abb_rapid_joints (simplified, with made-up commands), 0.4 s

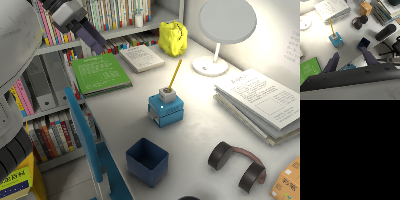R joints -85 111 57 126 -146 -68 -166, 560 -68 343, 10 -62 -78, -91 -38 18, 70. Torso joints 548. Camera 53 -363 614, 75 24 -62, 29 -96 -2
MoveAbsJ [-84.8,110.6,56.8,126.5,-146.1,-67.6,-166.2], v10, fine, tool0;
g_MoveTo 70.0;
Set_torso [547.9];

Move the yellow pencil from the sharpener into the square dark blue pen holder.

MoveAbsJ [-67.4,112.7,68.5,118.0,-139.7,-61.4,-159.7], v300, fine, tool0;
g_MoveTo 65.2;
